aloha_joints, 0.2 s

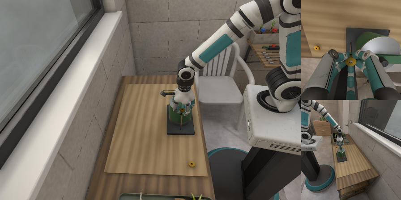R joints -8 12 127 0 41 138, 463 60 199, 0 0 -100, -64 -77 0, 22, tips 0 -19 146, 19 -6 147, 12 15 146, -12 15 146, -19 -6 146. Torso joints 728. Base. Camera 411 694 903, 23 -67 -70, -96 -27 -6
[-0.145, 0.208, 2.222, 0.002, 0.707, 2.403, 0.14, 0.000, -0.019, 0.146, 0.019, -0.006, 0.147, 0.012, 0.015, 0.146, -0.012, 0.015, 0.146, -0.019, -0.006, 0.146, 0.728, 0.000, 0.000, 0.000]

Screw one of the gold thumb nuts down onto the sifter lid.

[-0.147, 0.208, 2.218, 0.000, 0.712, 2.840, 0.05, 0.000, -0.007, 0.139, 0.000, -0.001, 0.136, 0.000, 0.002, 0.136, -0.001, 0.001, 0.137, -0.002, -0.002, 0.136, 0.728, 0.000, 0.000, 0.000]
